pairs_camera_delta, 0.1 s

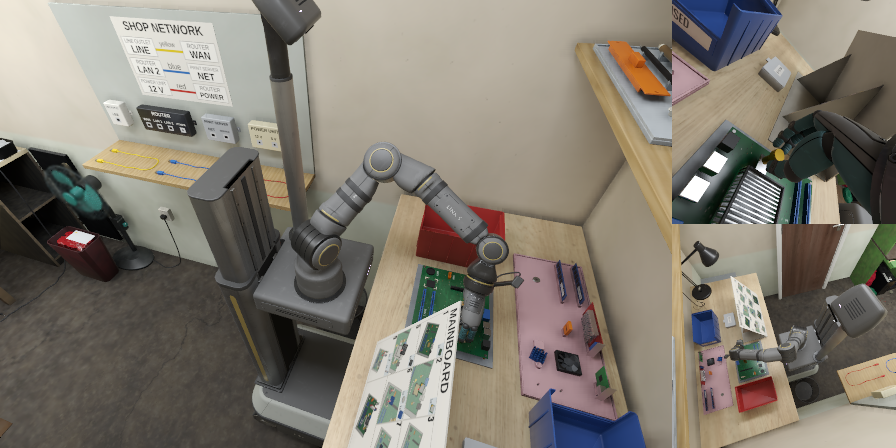R 312 259 824, 3 72 70, -48 62 -62, 18, tips 13 23 105, 21 54 106, 5 54 106. Base. Camera 839, -3 -72 -69

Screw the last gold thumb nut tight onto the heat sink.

position x=+0 y=+0 z=+0 rotation rx=-1.4 ry=-22.8 rz=-21.7 grip=+1 thumb thumb_x=+0 thumb_y=-1 thumb_z=+0 index index_x=+0 index_y=+1 index_z=+0 middle middle_x=+0 middle_y=+1 middle_z=+0 | base forward=+0 left=+0 turn_left=+0.0
